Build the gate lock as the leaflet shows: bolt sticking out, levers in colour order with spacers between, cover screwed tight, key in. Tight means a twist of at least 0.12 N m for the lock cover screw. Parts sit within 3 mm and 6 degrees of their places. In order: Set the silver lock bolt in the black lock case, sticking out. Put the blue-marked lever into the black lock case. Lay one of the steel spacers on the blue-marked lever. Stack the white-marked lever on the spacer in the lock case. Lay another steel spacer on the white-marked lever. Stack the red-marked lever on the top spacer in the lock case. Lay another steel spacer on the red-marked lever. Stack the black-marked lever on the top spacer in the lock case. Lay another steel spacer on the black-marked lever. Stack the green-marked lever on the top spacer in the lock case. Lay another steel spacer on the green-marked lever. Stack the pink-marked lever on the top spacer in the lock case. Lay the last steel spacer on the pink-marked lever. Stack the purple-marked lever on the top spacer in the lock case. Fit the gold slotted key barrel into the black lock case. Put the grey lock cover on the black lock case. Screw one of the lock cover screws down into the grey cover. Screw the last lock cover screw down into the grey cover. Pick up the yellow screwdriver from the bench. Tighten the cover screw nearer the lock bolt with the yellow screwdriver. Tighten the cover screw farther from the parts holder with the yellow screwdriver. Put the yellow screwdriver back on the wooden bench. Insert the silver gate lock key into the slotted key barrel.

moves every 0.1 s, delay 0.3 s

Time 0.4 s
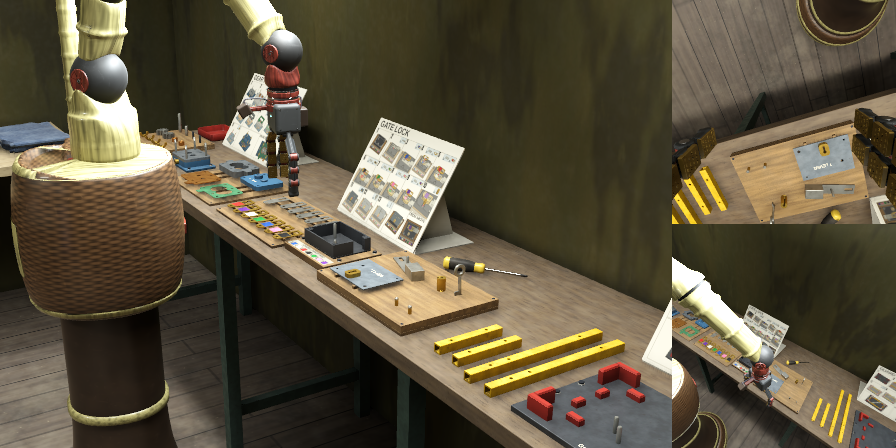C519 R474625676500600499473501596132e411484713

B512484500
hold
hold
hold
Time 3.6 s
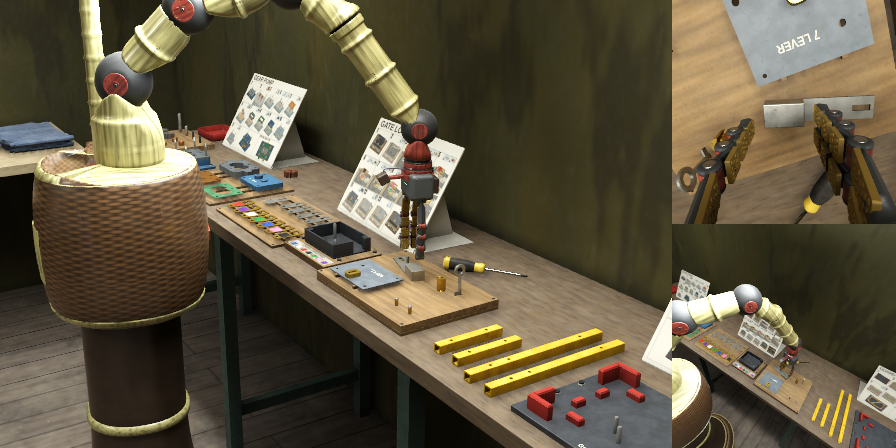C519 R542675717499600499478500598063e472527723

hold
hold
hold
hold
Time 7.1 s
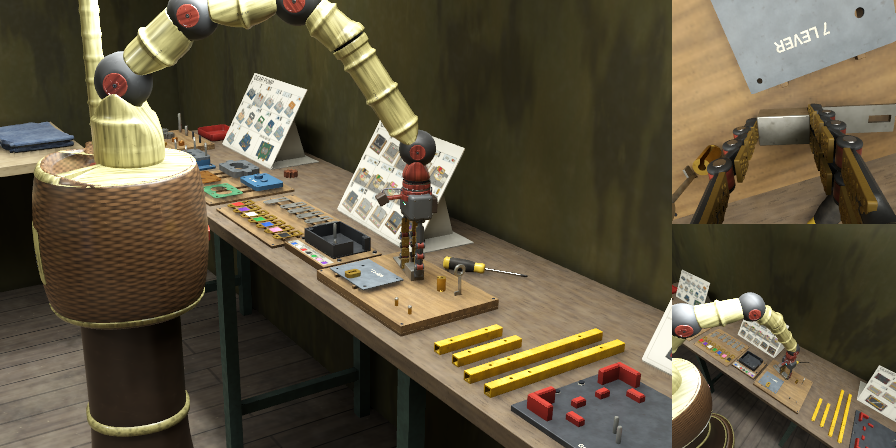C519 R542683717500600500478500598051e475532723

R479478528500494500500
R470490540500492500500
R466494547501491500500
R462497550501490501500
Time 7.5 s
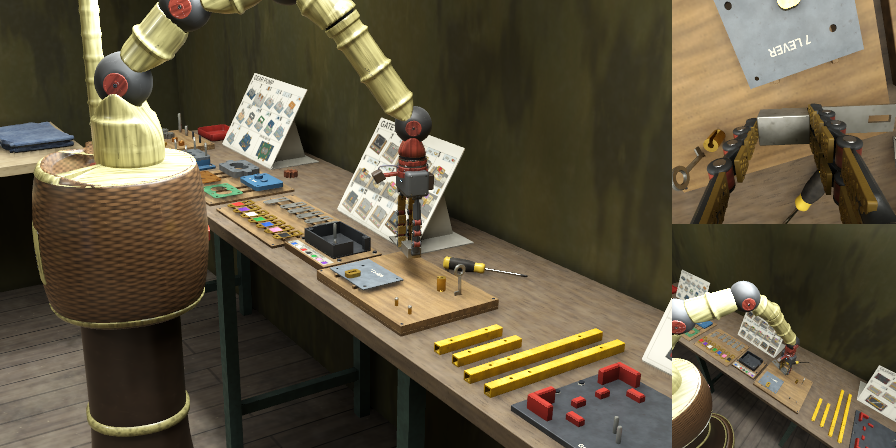C519 R539672721500600500476500597051e470523725

R461497549501490501500
R462498548500491501500
R465498545500491500500
R471498538501492500500
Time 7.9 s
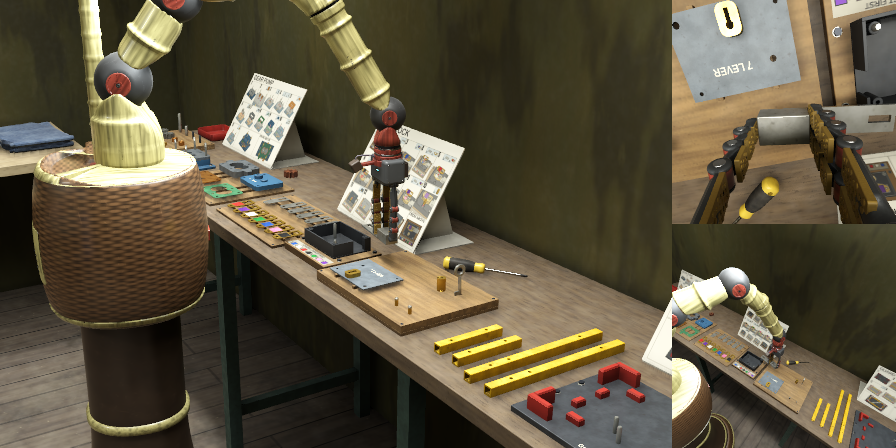C519 R523670743500600500462501592051e462514738

R477500528501494501500
R486504516501497501500
R494507507
R498505501
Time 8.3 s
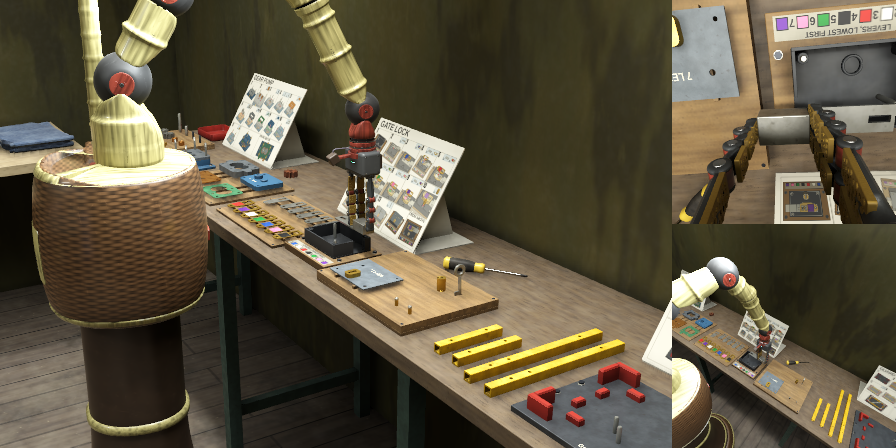C519 R511671759501600499452501588051e457511748

hold
hold
hold
hold
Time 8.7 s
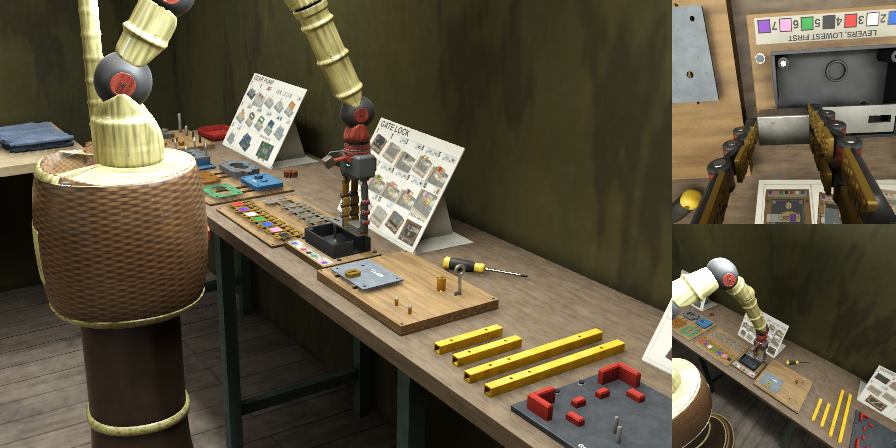C519 R510674761500600500451500587051e458513749

hold
hold
R501497498
hold
hold
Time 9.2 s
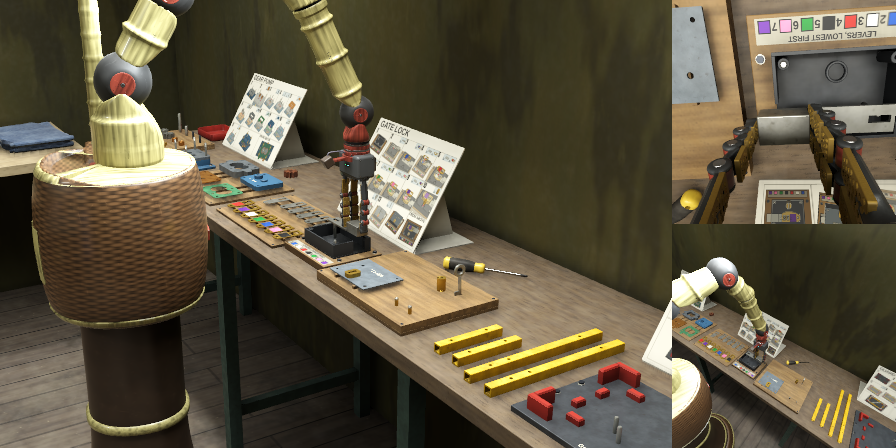C519 R510674761500600500451500587051e458513749

hold
R498498499
R498499498
R497500497
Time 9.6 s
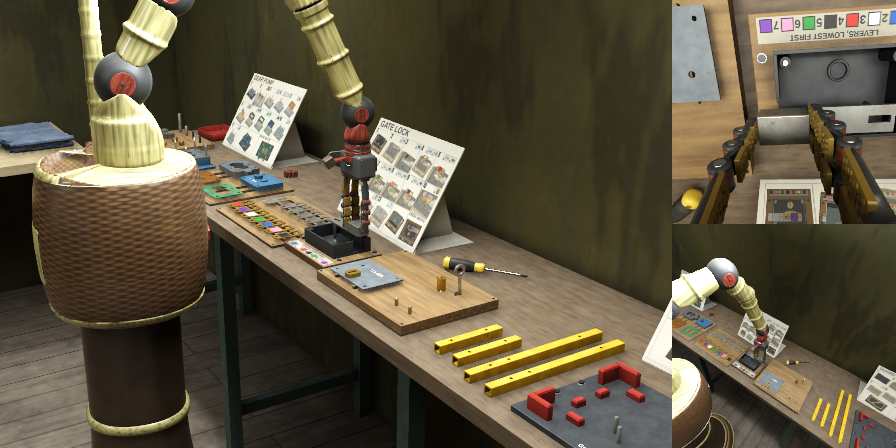C519 R510674760500600500451500587051e458513749

R498502497
R498503498
R499503499
R499503499
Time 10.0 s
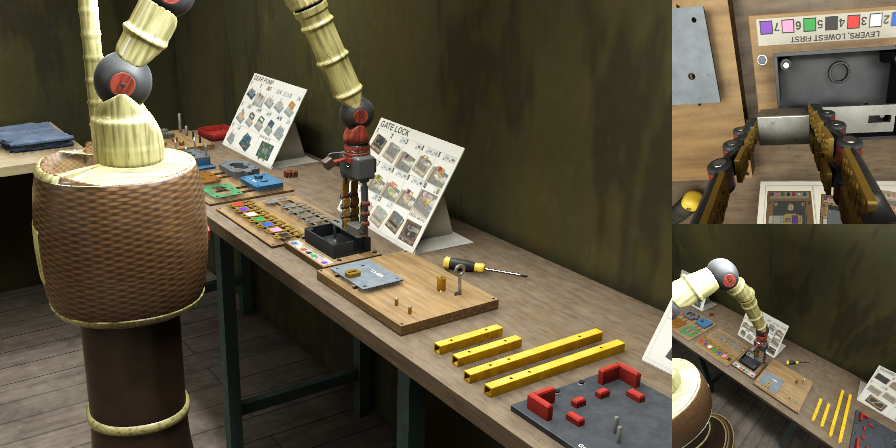C519 R509675760500600500451500587051e459513749

R499504499
R499504499
R499503500
R499497499
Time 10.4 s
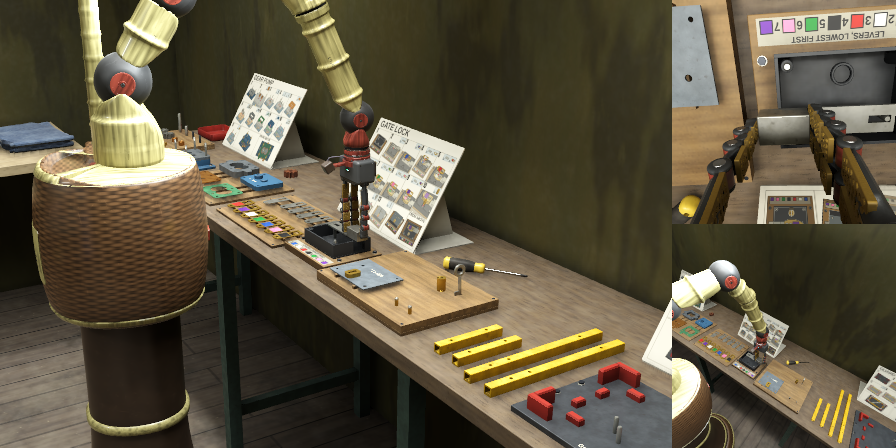C519 R509677759500600500451500587051e460515749

hold
hold
hold
hold
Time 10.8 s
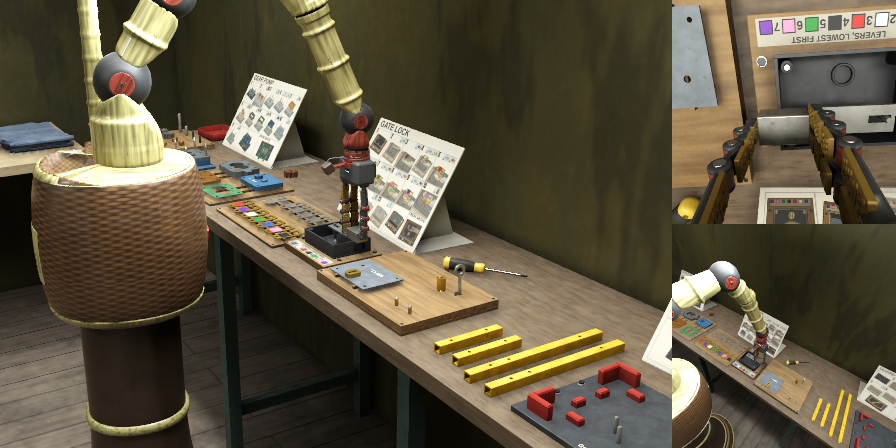C519 R510677759500600500451501587051e460515749

hold
R499493500
R499490500
R499488499
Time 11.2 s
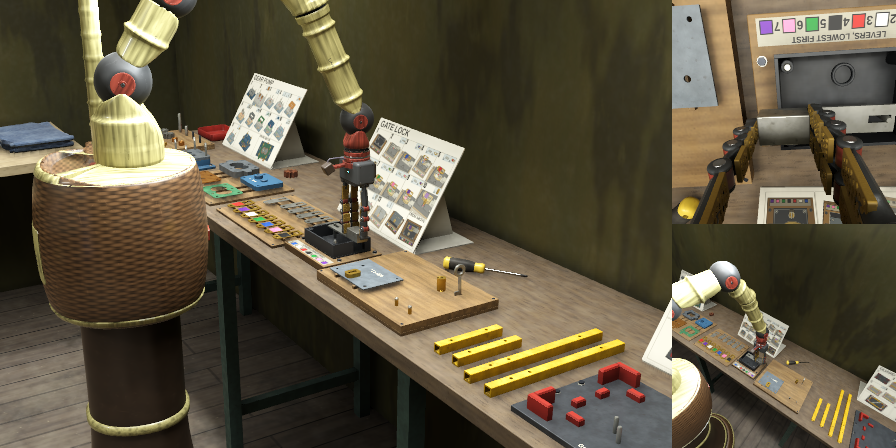C519 R509677759500600500451500587051e460515749

R499489499
R499492499
hold
hold
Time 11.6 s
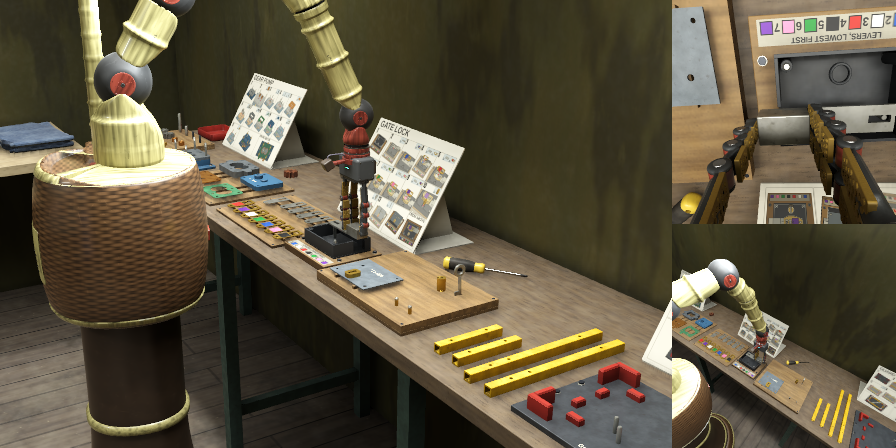C519 R509674759500600500451500587051e458513749

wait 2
R499498499
R500500499
R500502499
R500503499
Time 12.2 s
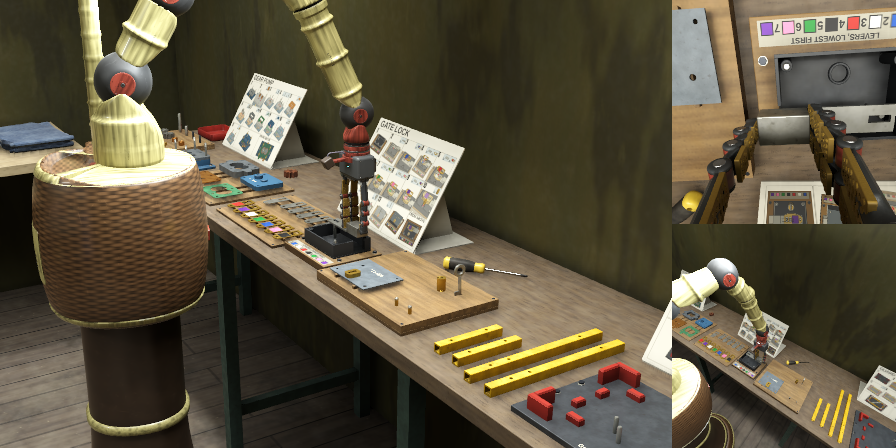C519 R509674760500600500451500587051e458513749

R499503499
R499503499
R499503499
R499503499
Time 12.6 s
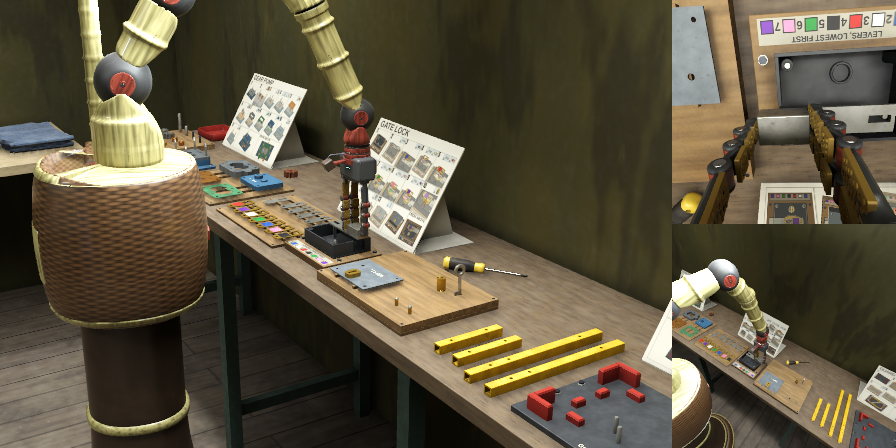C519 R510676759500600500451500587051e459514749

R499503499
R499505499
R499497499
hold
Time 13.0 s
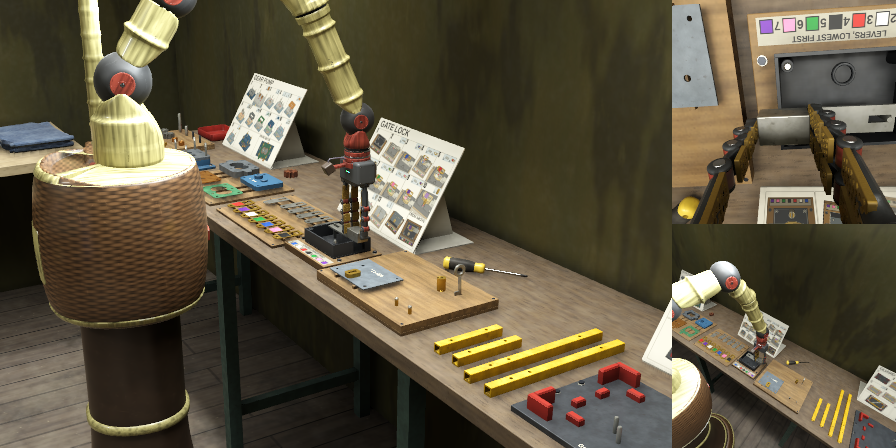C519 R510677759500600499451500587051e460516749

hold
R499497499
hold
hold
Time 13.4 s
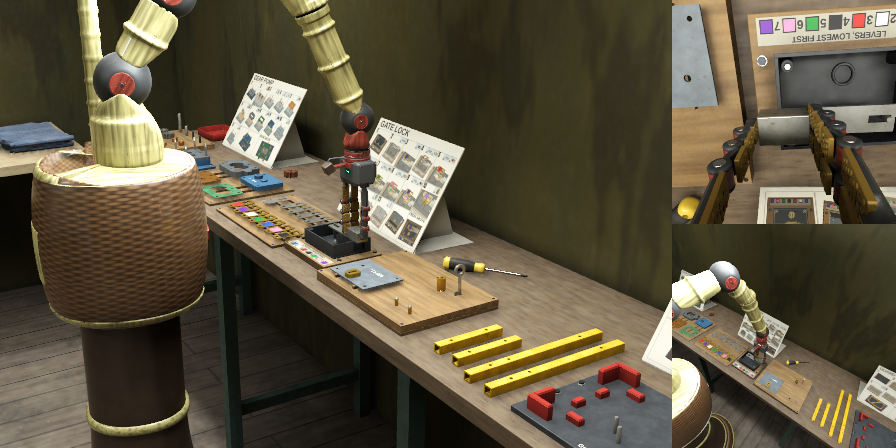C519 R510677759500600500451500587051e460516749

R499493499
R499490499
R499488500
R499489499
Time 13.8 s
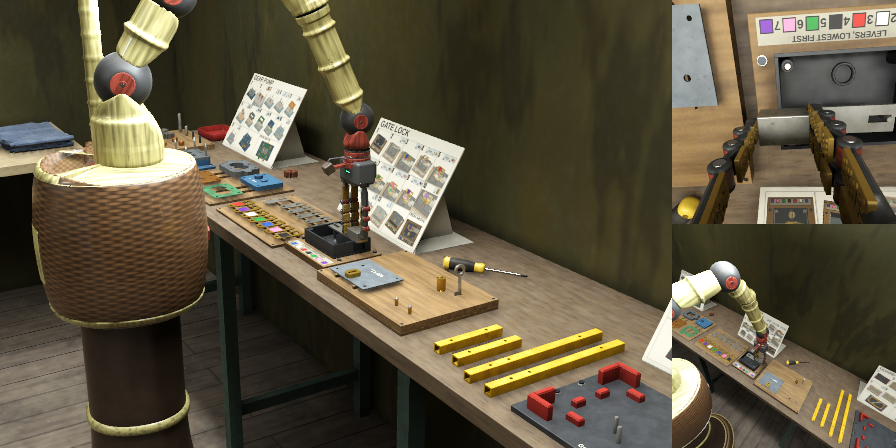C519 R510677759500600500451500587051e460515749

R499492499
hold
hold
hold
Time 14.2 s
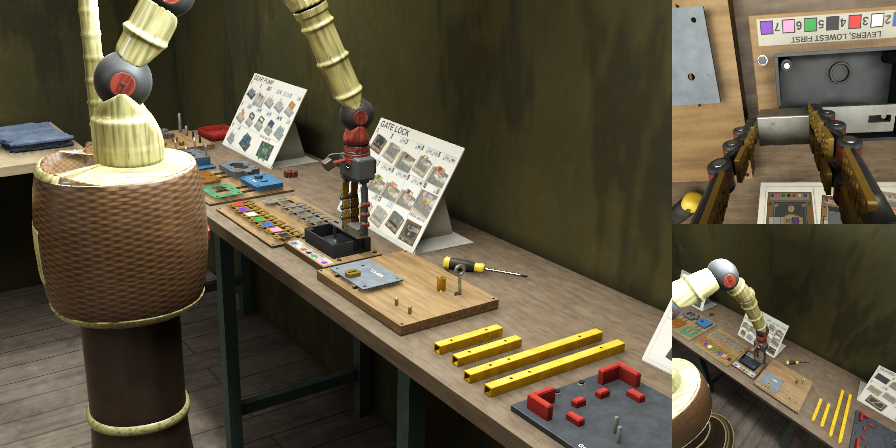C519 R510674759500600500451501587051e458513749

hold
hold
hold
R498496499
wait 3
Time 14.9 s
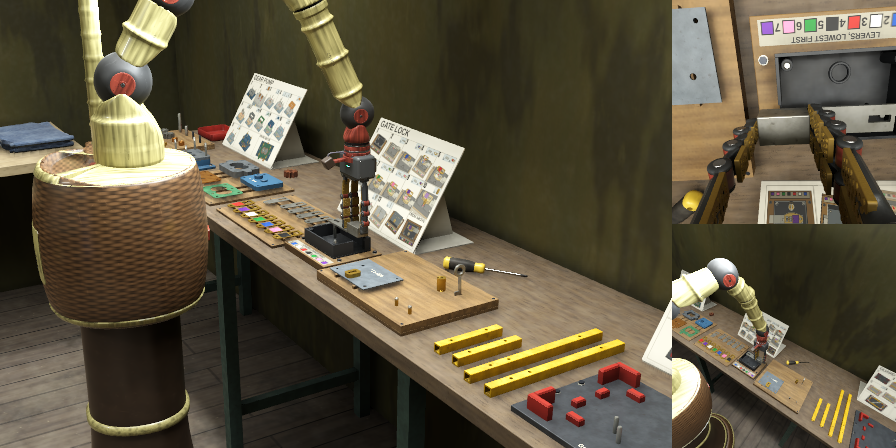C519 R510674759500600500451500587051e458513749

R499498499
R499500499
R499502499
R499503499
R499503499
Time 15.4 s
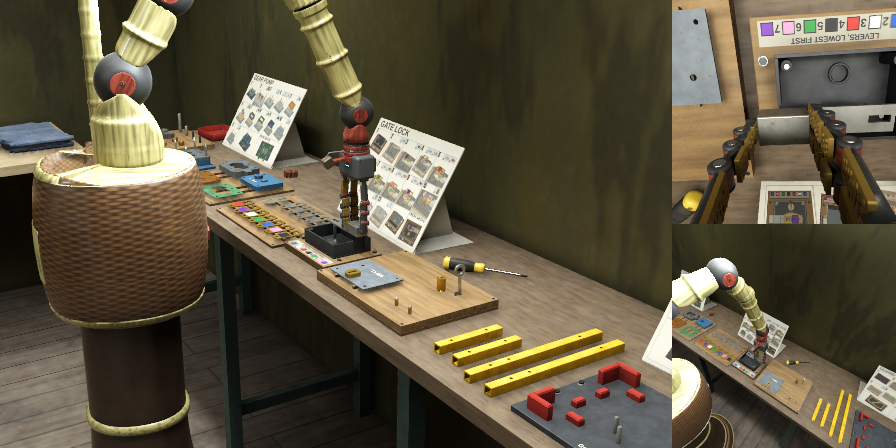C519 R509674759500600500451500587051e458513749

R499503499
R499503499
R499503500
R499503500
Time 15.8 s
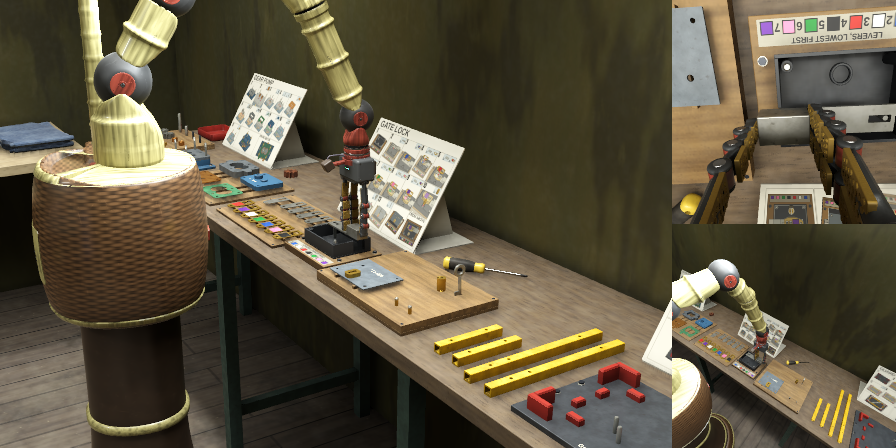C519 R509676759500600500451500587051e459514749

R499503499
R499497499
hold
hold
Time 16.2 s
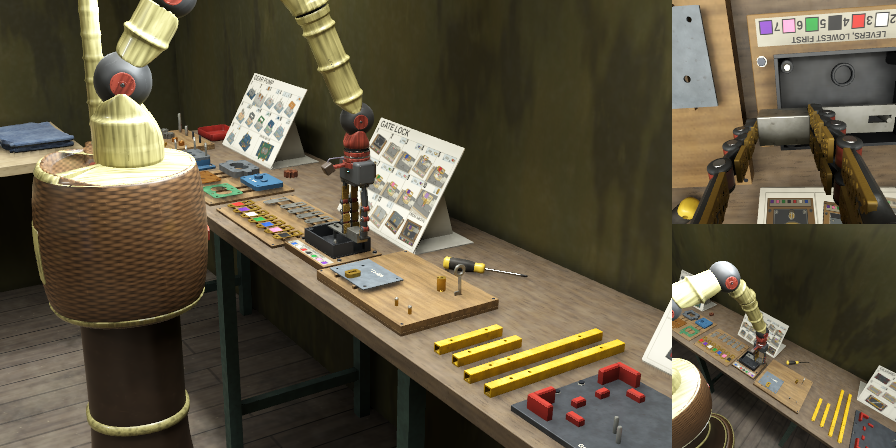C519 R509677759500600499451501587051e460516749

hold
hold
hold
R499494499
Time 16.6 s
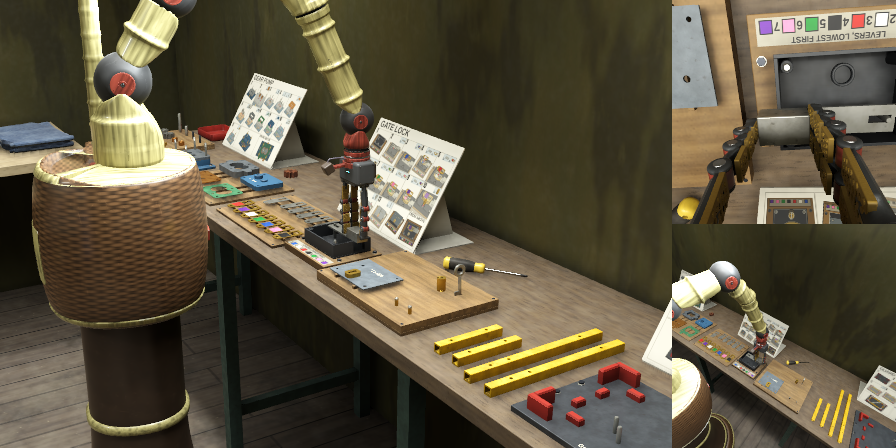C519 R509677759500600499451500587051e460515749

R499490499
R499487500501499500500
R499488500
R499492499
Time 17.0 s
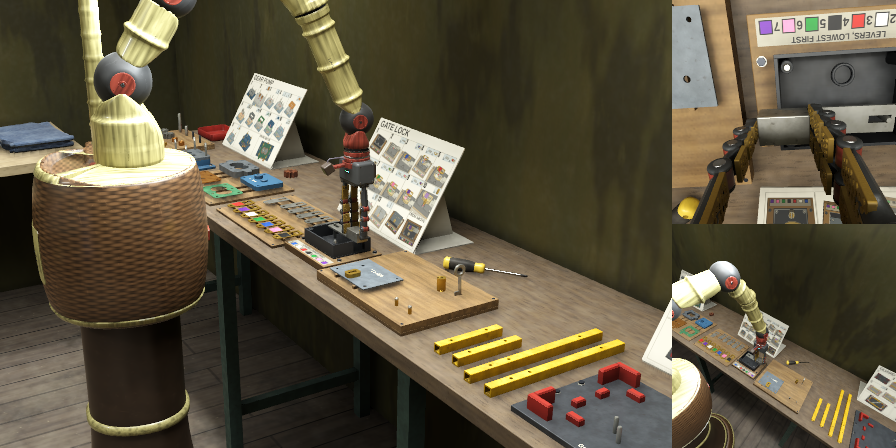C519 R509677759500600500451500587051e460515749

hold
hold
hold
hold
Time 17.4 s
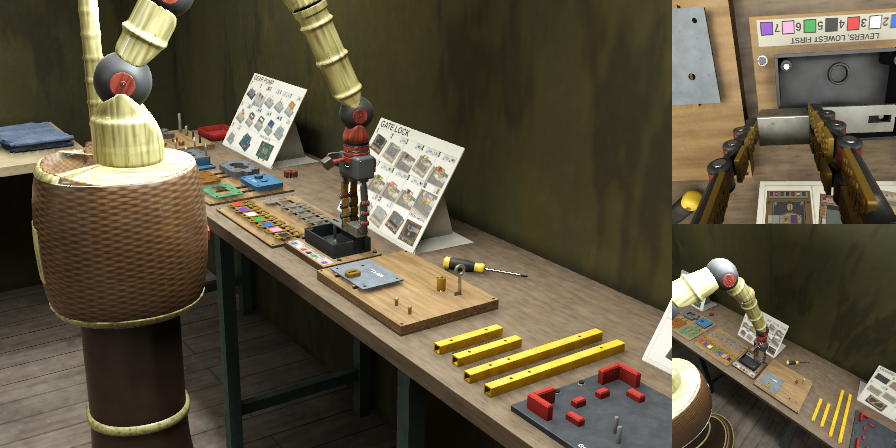C519 R509674759500600500451500587051e458513748

R499498500
R500499500
R500501500500499500500
R500502500
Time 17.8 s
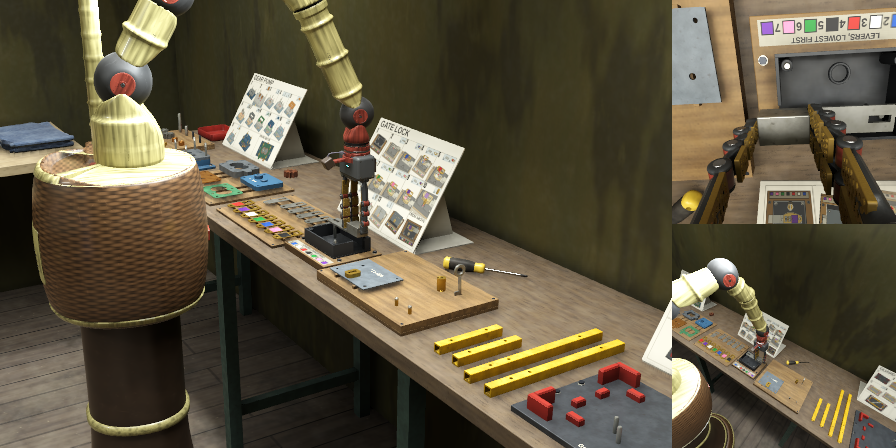C519 R510674760500600500451500587051e458513748

R499503500
R499502499
R499501499
hold
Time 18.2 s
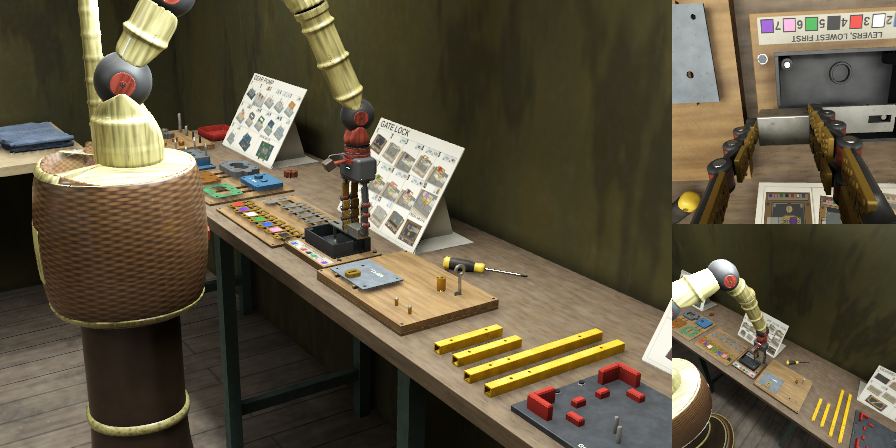C519 R510676760500600500450500586051e459514749

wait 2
R499497499
R499499499
R499501499
R499503499
R499503499
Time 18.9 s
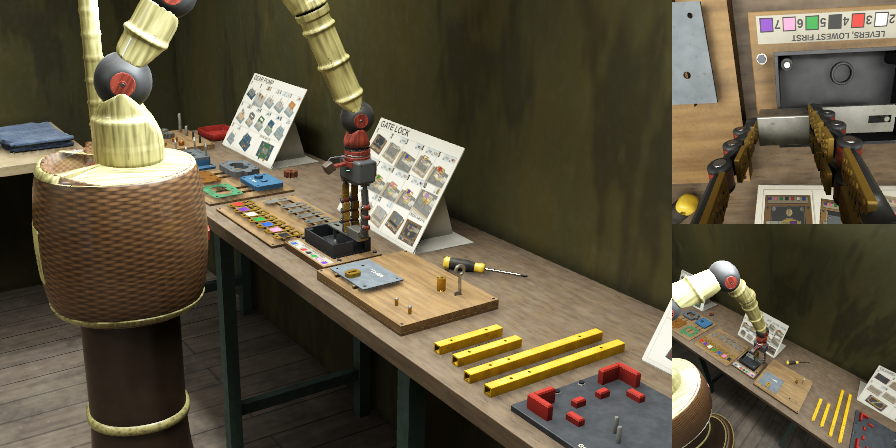C519 R510677760500600500450500586051e460515749

R499505499
R499497499
hold
hold
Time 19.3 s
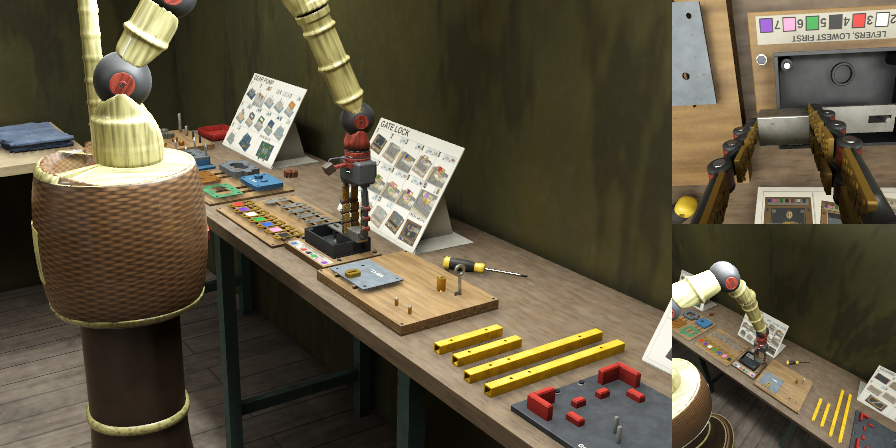C519 R510677760500600500450500587051e460516749

hold
R499496499
hold
hold
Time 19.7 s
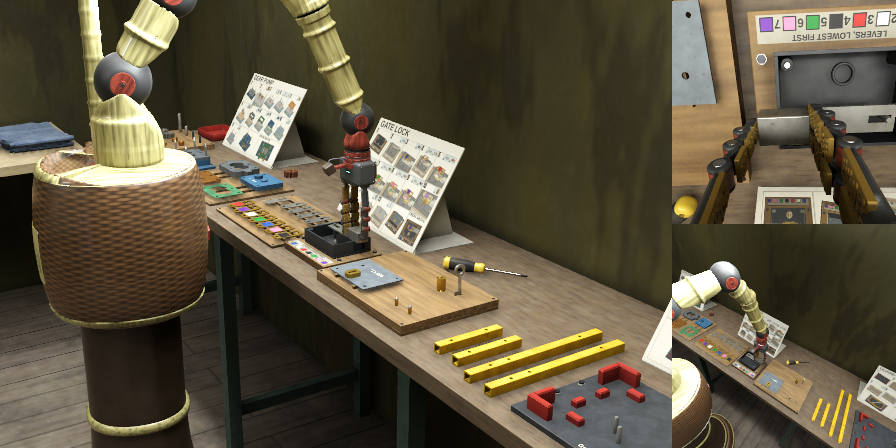C519 R510678760500600500450500586051e460516749

R499499499
hold
R499499499
hold
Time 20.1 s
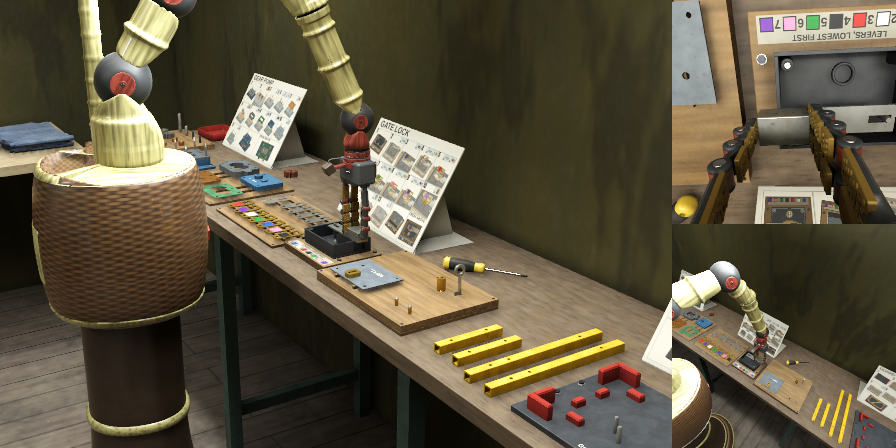C519 R510678760500600500450500586051e460516749

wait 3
R499498499
R499501499
R499503499
R499504499
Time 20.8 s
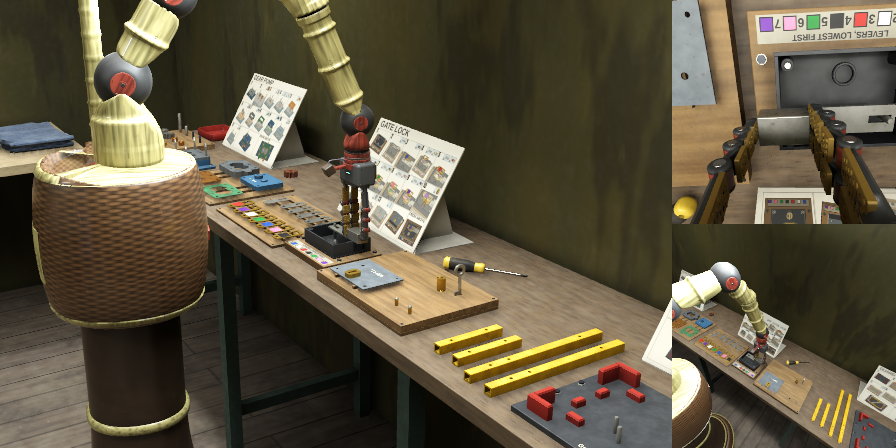C519 R510678760500600500450500586051e460516749

R499503499
R499503499
R499503500
R499504500
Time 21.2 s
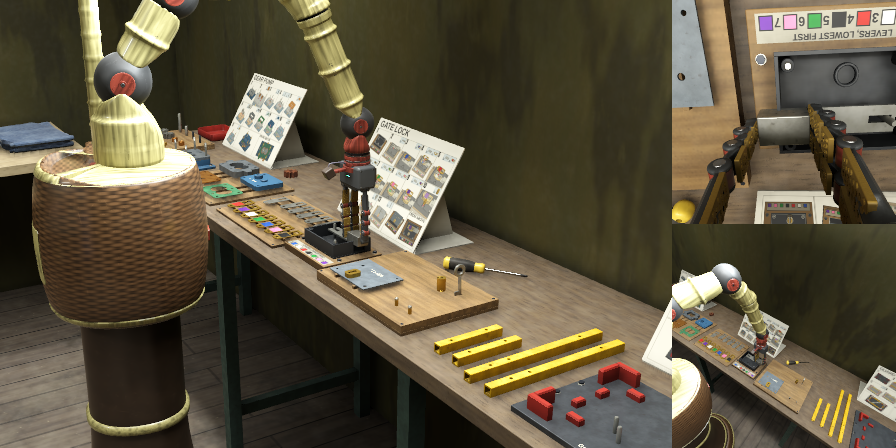C519 R510680760500600500450500586051e461517749

R499503499
R499503499
R499503499
R499503499
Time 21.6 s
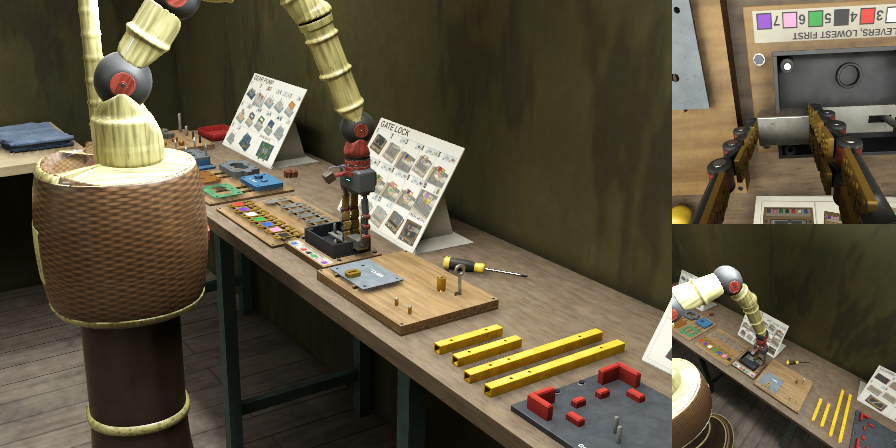C519 R510683760500600500450500586051e463520750

R500502498500500500510
R500500498500500500508
hold
hold
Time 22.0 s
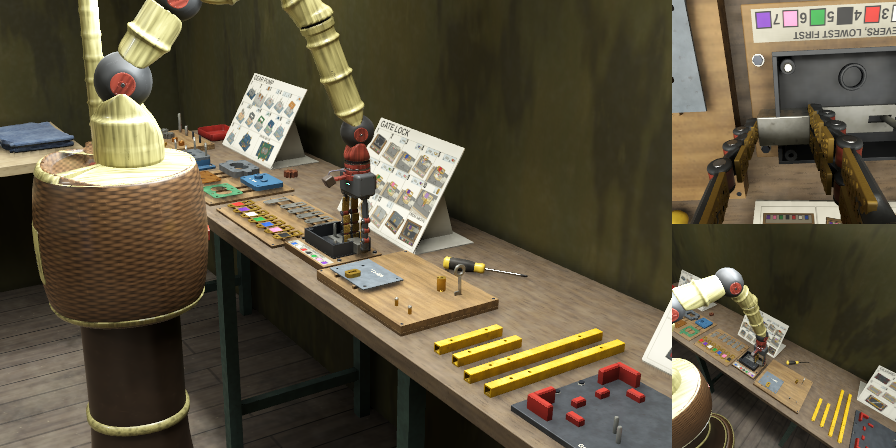C519 R510685760500600500450500586051e464522750

hold
hold
hold
hold
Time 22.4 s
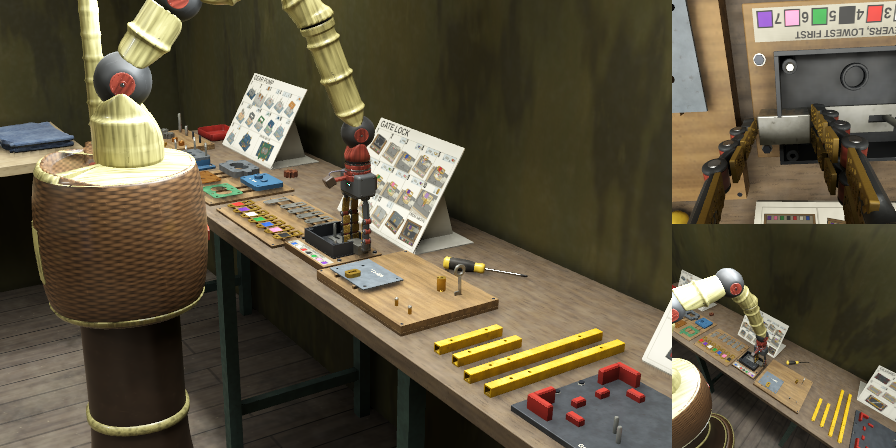C519 R510685759500600500450500586059e464522750

R499488499
R498477500500500500534
R496470502500498500500
R491473506500495500500
R484481514500489500500
R476490523500483500500
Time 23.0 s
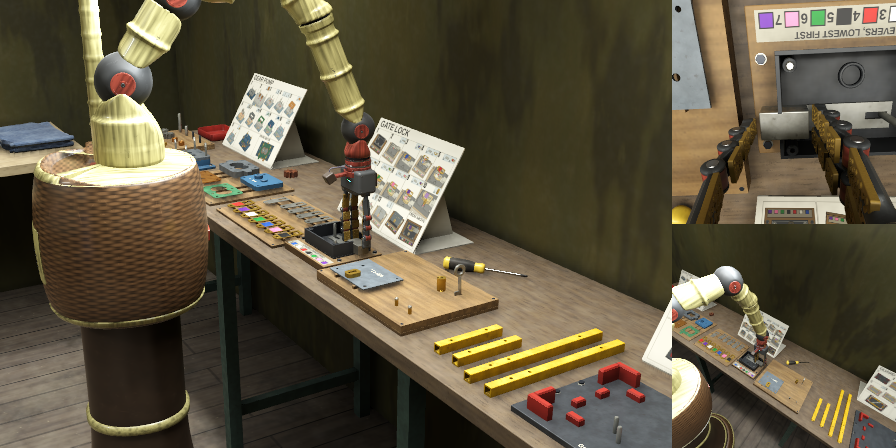C519 R510680760500600500450500586059e460516749

R467497532500476500500
R461499538500471500500
R457499542500468501500
R456499543500467501500
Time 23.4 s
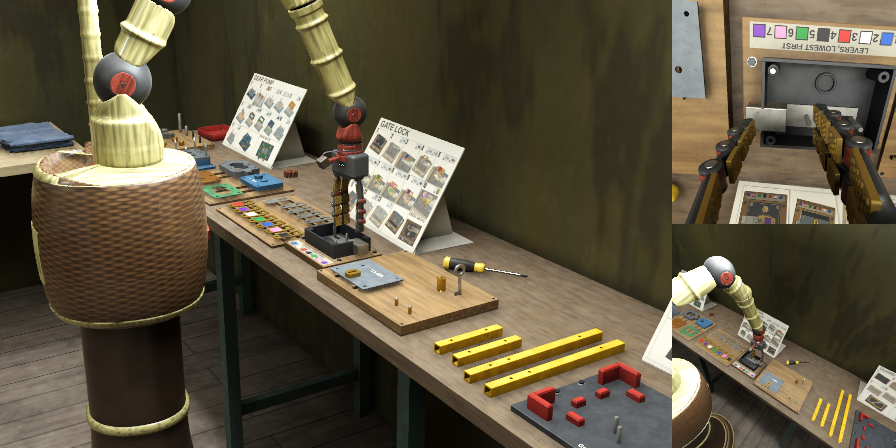C519 R503674767501600500435501576068e454511755

R455500543501466501500
R455500543501466500500
R455500543501467500500
R455499543501467501500
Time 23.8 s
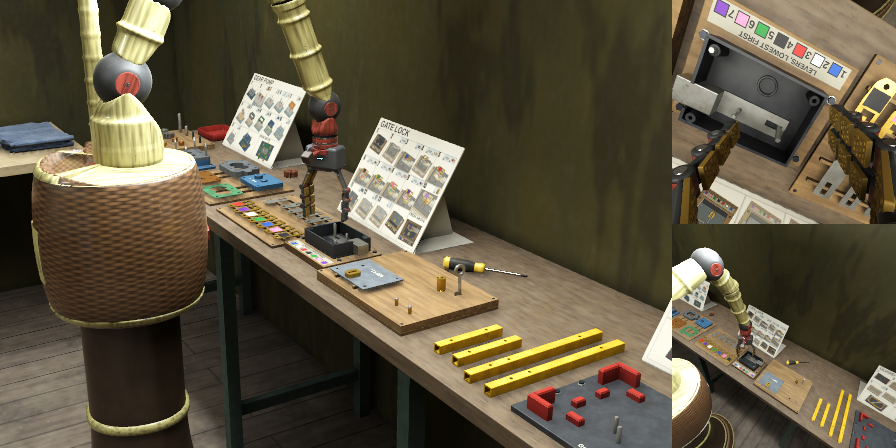C519 R486674784500600499408501540093e445508767

R456500542501467501500
R458500541501468501500
R461503536501471501500
R467506531501476501500
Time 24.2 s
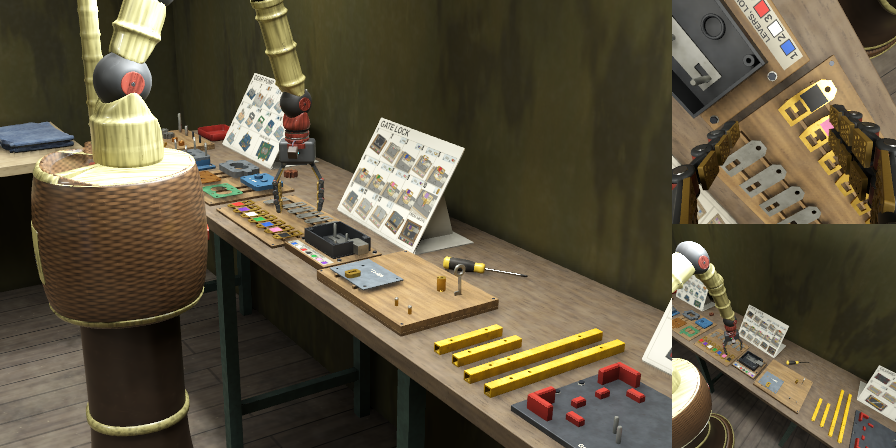C519 R468674802501600499400501494093e435507779

R476516522501482501500
R485525515501488501500
R493526507
R497520502501498500500
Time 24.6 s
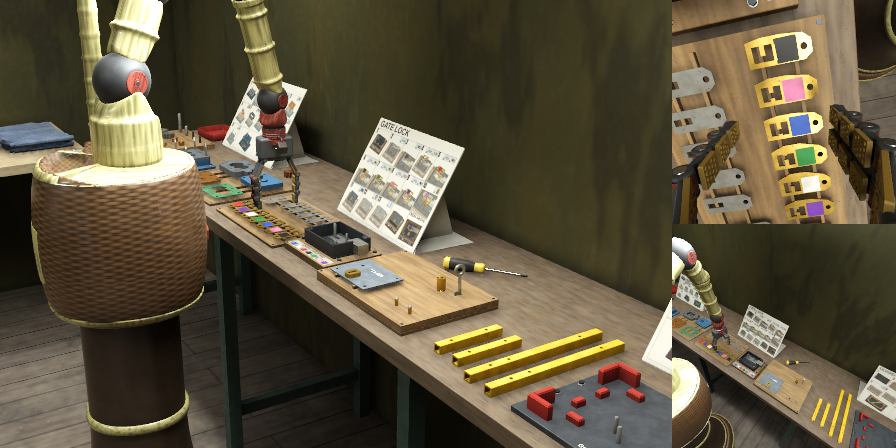C519 R453677816501600499410500457093e428510789

R499509499
R498502498
hold
hold
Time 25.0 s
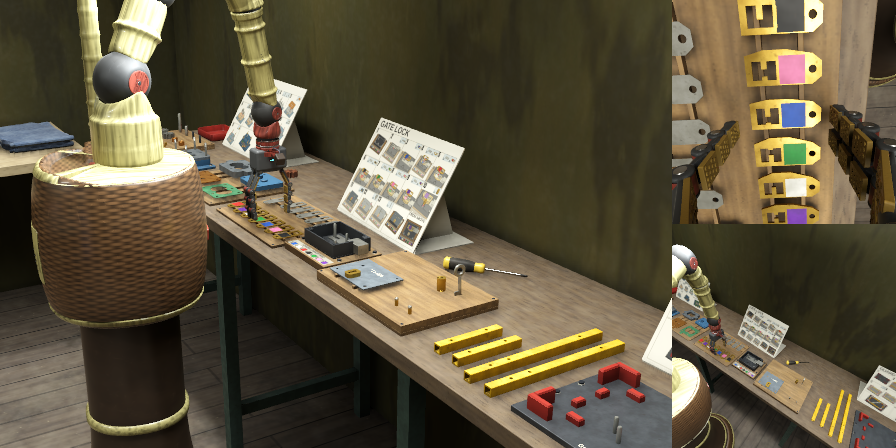C519 R450687819500600500414500450093e430517794

hold
R500499499
hold
R500499498
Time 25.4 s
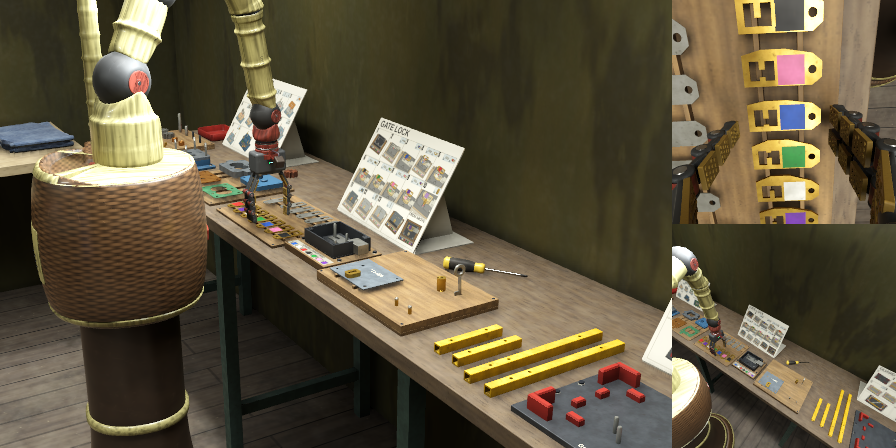C519 R450687819500600500414500450093e430517794

hold
hold
R500498499
hold
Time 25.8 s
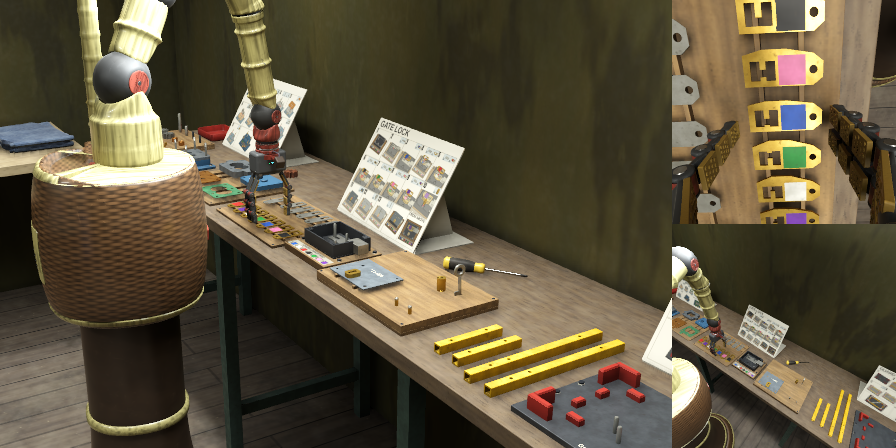C519 R450687819500600500414500450093e430517794

hold
R500504497
R500508496
R500511496
R500509498500500500500
hold
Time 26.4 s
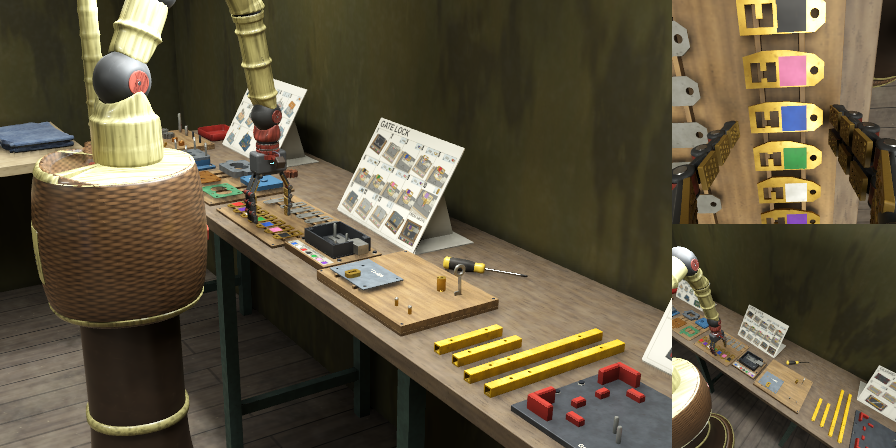C519 R451687819500600500414500450093e430518794

hold
R499498499
R499499499500500500482
R499499499
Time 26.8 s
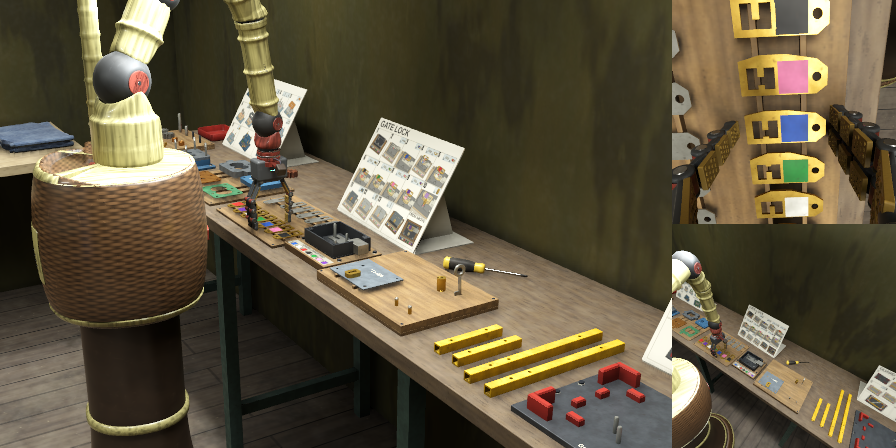C519 R451692818500600500414500450093e432521796

hold
hold
hold
hold
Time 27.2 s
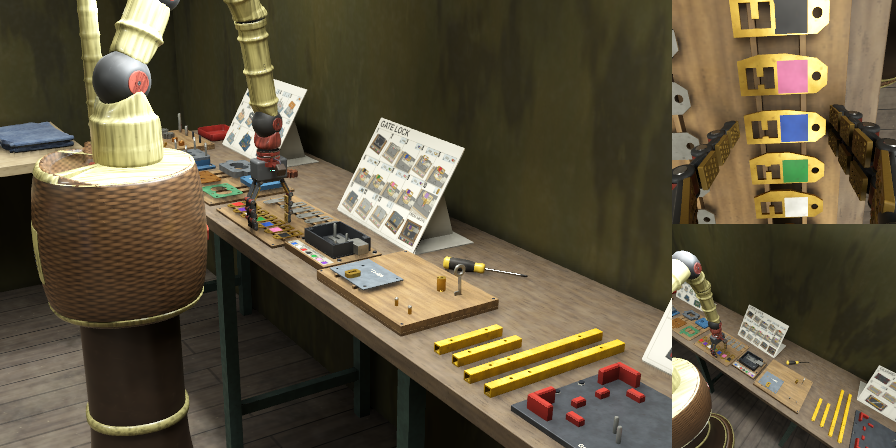C519 R451692818500600500414500450093e432522796

hold
hold
R499499499500500500493
R499499499500500500504
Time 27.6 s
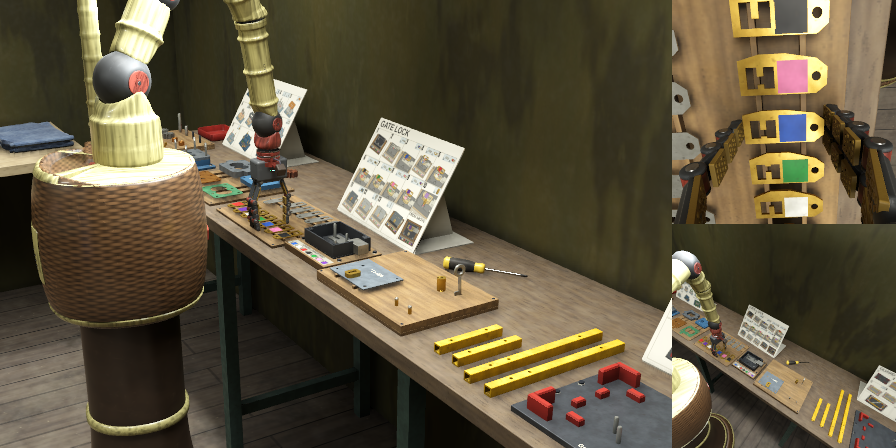C519 R451692818500600500414500450081e432522796

hold
hold
hold
hold
hold
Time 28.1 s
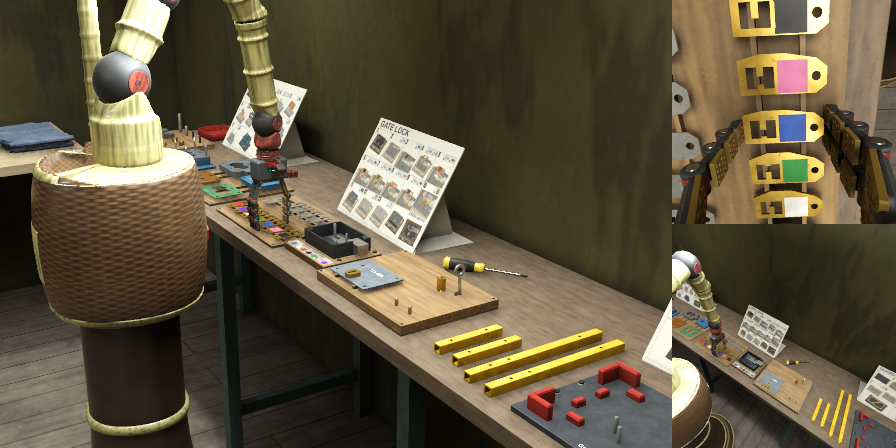C519 R451692818500600500414500450081e432522796

hold
R500489498
R500478498
R501466498500502500500
R503462495500505500500
R512467488500511500500
R521477481500519501500
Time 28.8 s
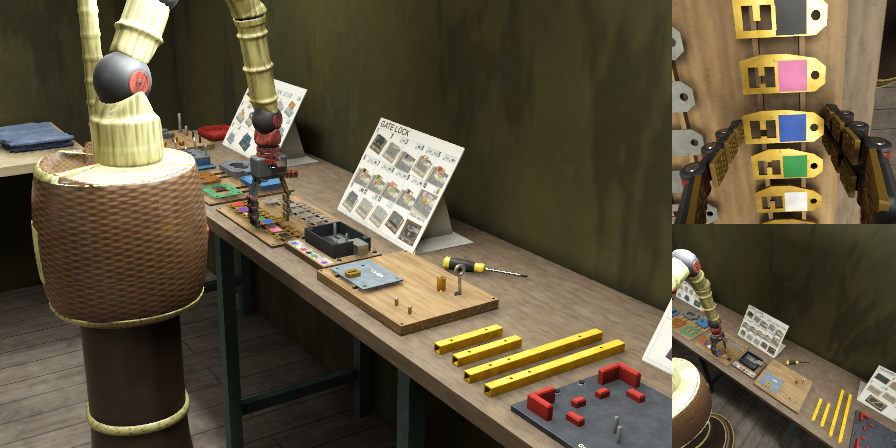C519 R451687818500600500414500450081e430516793

R530489474500527502500
R537495471500532501500
R538499467499535501500
R537499466499536500500
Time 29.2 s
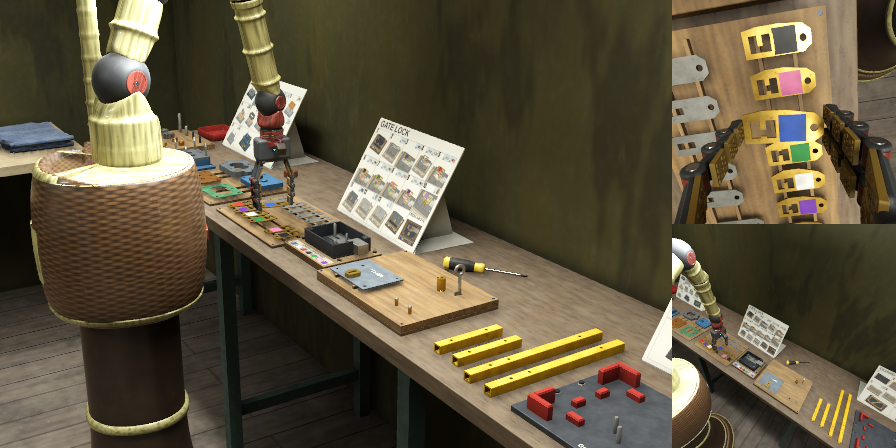C519 R457676813499600500405499468081e432508784

R537499466499535500500
R537499467500535500500
R537499467500535501500
R537499467500535501500
